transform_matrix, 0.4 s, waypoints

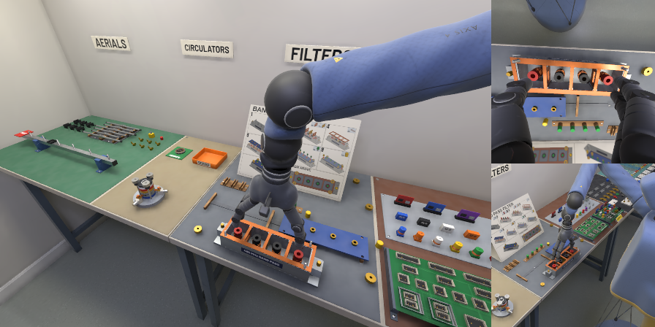R 512 92 108, 0 5 -100, 10 99 5, 149, tips 0 -87 177, 15 85 179, -15 85 179. Camera 140 26 576, 78 27 -57, 32 -95 0
matrix: -0.995 0.096 -0.001 0.512 0.095 0.994 0.045 0.092 0.006 0.045 -0.999 0.108; gripper: 0.149; thumb: 0.000 -0.087 0.177; index: 0.015 0.085 0.179; middle: -0.015 0.085 0.179

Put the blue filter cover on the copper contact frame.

matrix: -0.974 -0.228 -0.005 0.529 -0.228 0.973 0.038 0.063 -0.004 0.038 -0.999 0.131; gripper: 0.118; thumb: 0.000 -0.073 0.177; index: 0.015 0.066 0.178; middle: -0.015 0.066 0.178
